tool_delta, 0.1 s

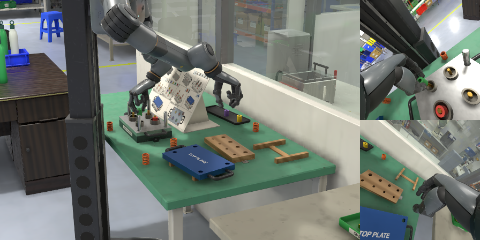R 164 576 1821, 0 100 0, 94 -1 33, 24, tips 17 26 124, 25 67 124, 6 67 124, -13 40 66. L -179 704 2165, -1 100 0, 92 1 40, 13, tips 16 -31 124, 25 -60 125, 6 -61 125, -14 -43 57. Base. Camera 828, 0 33 94, 100 1 0

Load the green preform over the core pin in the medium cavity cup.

R500500500t500500500i500500500m500500500r500500500 L501501503500500500487t502489497i499506498m500505497r500500500 B500500500
